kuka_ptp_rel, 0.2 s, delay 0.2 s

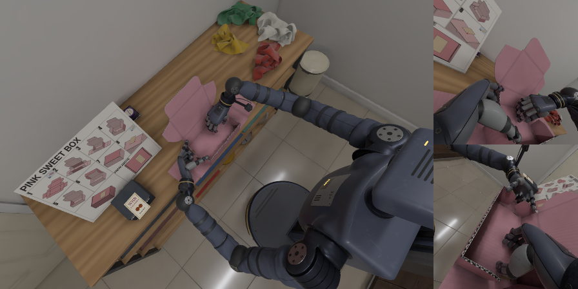R joints 60 12 -43 67 73 -85 -48, 606 -24 878, 1 -1 -100, 8 100 -1, 40, tips 15 20 124, 21 74 125, 4 74 125, -12 75 122, -27 77 109. L joints 18 23 -3 95 89 -51 26, 591 145 932, 6 -99 -14, -100 -5 -3, 69, tips 15 10 122, 17 -105 124, 6 -43 74, -10 -40 66, -21 -39 60. Torso joints 630. Base. Camera 310 287 1749, 26 -25 -93, -76 -65 -4

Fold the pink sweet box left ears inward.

R: PTP_REL {A1 -0.01, A2 0.02, A3 0.00, A4 0.06, A5 0.00, A6 -0.01, A7 0.03}
R: GRIP(38.0)
L: PTP_REL {A1 -0.41, A2 -0.04, A3 0.02, A4 0.36, A5 -0.07, A6 0.14, A7 -0.02}
L: GRIP(61.6)
